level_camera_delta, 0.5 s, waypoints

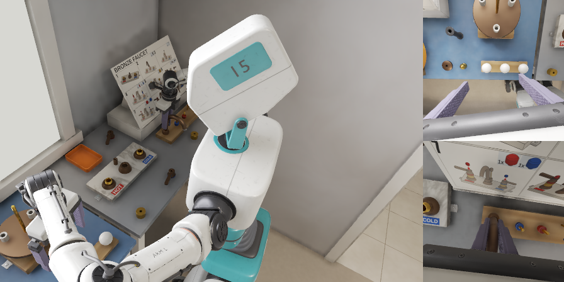R -71 1012 1133, -3 100 2, 48 0 88, 21. L -283 856 426, 0 100 0, 33 0 95, 128. Base. Camera 1087, 10 69 72, 99 -14 0

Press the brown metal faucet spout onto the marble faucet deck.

R493454488499499500479 L500500500 B500500500
